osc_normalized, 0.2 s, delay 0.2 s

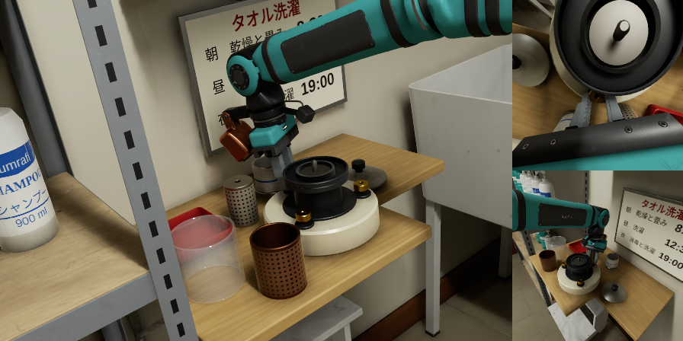R 790 61 74, -12 -6 -99, -41 91 0, 25. Camera 59 667 518, 74 -54 -40, -64 -75 -16

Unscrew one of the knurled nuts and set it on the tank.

[0.004, -0.009, -0.001, -0.001, 0.000, -0.436, 0.28]
